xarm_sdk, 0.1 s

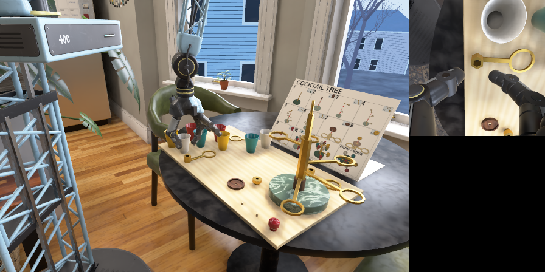R 357 300 98, 0 0 -100, 76 65 0, 37, tips 0 -31 176, 30 125 157, 0 29 178, -30 125 157. Base. Camera 531 -562 513, -11 91 -41, 99 12 -1
arm.set_servo_cartesian([357.3, 299.5, 97.9, -179.7, -0.1, 130.6])
arm.set_gripper_position(207)
arm.move_thumb(0.0, -31.4, 175.9)
arm.move_index(30.3, 124.8, 156.9)
arm.move_middle(0.0, 29.0, 177.8)
arm.move_ring(-30.3, 124.9, 156.7)
base.move(0.0, 0.0, 0.0)

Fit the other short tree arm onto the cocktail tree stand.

arm.set_servo_cartesian([357.1, 299.4, 95.6, -179.8, -0.1, 130.6])
arm.set_gripper_position(209)
arm.move_thumb(0.0, -31.4, 176.0)
arm.move_index(30.3, 125.1, 157.2)
arm.move_middle(0.0, 28.7, 177.7)
base.move(-0.1, 0.0, 0.0)
